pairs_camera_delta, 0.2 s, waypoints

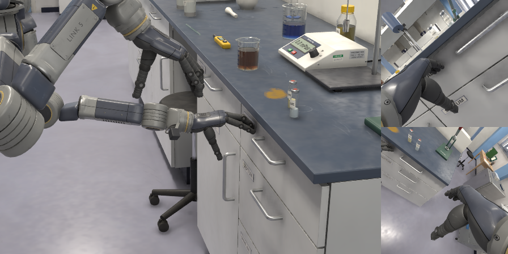R -47 -72 1254, 0 93 36, 98 -8 19, 96, tips 15 -12 123, 21 106 124, 4 106 125, -13 107 122, -28 104 102. L 124 45 1767, 66 67 34, -75 63 19, 96, tips 15 12 123, 21 -106 124, 3 -107 125, -12 -105 123, -28 -104 102. Camera 724, 0 -93 -36

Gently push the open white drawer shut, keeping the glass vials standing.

R: position x=+3 y=+1 z=+1 rotation rx=-0.1 ry=+0.0 rz=+0.0 | L: position x=-11 y=+5 z=-2 rotation rx=-0.3 ry=-0.1 rz=+0.8 thumb thumb_x=+0 thumb_y=+0 thumb_z=+0 index index_x=+0 index_y=+0 index_z=+1 middle middle_x=+0 middle_y=-6 middle_z=-1 ring ring_x=-3 ring_y=-13 ring_z=-5
